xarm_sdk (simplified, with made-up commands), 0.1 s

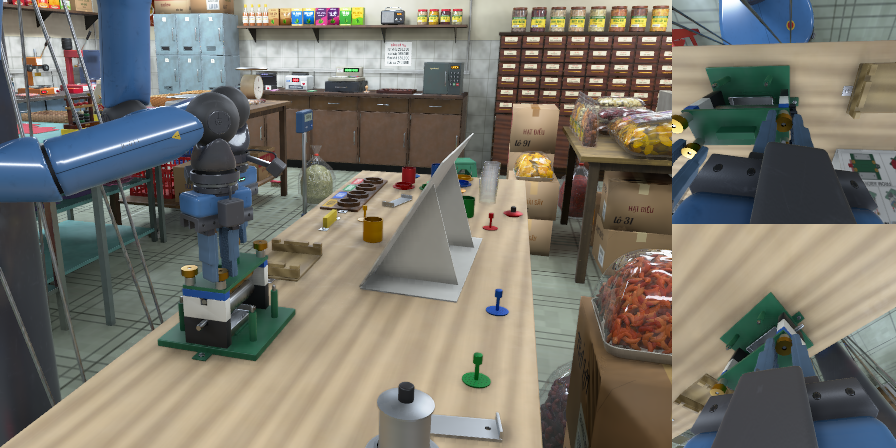R 291 -103 958, 0 0 -100, -68 -73 0, 23. L 278 55 957, 0 0 -100, 45 90 0, 23. Base. Camera 491 -929 1273, -3 96 -28, 100 3 1
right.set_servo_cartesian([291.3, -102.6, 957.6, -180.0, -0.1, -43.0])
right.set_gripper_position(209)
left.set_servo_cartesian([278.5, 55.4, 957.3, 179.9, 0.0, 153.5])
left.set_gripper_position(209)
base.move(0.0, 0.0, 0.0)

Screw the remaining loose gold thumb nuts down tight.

right.set_servo_cartesian([291.4, -102.6, 957.3, -180.0, -0.1, -43.0])
right.set_gripper_position(300)
left.set_servo_cartesian([278.5, 55.4, 958.1, 179.9, 0.0, 153.5])
left.set_gripper_position(300)
